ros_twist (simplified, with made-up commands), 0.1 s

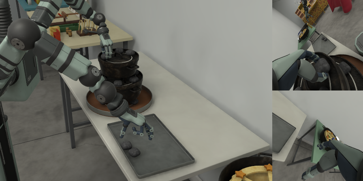R 571 -297 1024, 0 -1 -100, 100 0 0, 81, tips 12 -10 103, 20 88 105, 5 89 105, -9 34 56. L 391 424 1038, 1 0 -100, -51 86 0, 40, tips 12 -12 105, 20 -64 106, 6 -64 105, -9 -36 47. Base. Camera 594 -1208 1675, -2 89 -46, 100 2 0

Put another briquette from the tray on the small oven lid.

right_twist: {linear: {x: 0.000, y: 0.000, z: 0.000}, angular: {x: 0.00, y: 0.00, z: 0.00}}
right_gripper: {position: 0.080}
right_thumb: {thumb_x: 0.000, thumb_y: 0.000, thumb_z: 0.000}
right_index: {index_x: 0.000, index_y: 0.000, index_z: 0.000}
right_middle: {middle_x: 0.000, middle_y: 0.000, middle_z: 0.000}
right_ring: {ring_x: 0.000, ring_y: 0.000, ring_z: 0.000}
left_twist: {linear: {x: -0.001, y: 0.001, z: -0.007}, angular: {x: 0.00, y: 0.00, z: 0.00}}
left_gripper: {position: 0.024}
left_thumb: {thumb_x: 0.000, thumb_y: 0.000, thumb_z: 0.000}
left_index: {index_x: 0.000, index_y: 0.000, index_z: 0.000}
left_middle: {middle_x: 0.000, middle_y: 0.000, middle_z: 0.000}
left_ring: {ring_x: 0.000, ring_y: 0.000, ring_z: 0.000}
cmd_vel: {linear: {x: 0.000, y: 0.000}, angular: {z: 0.00}}
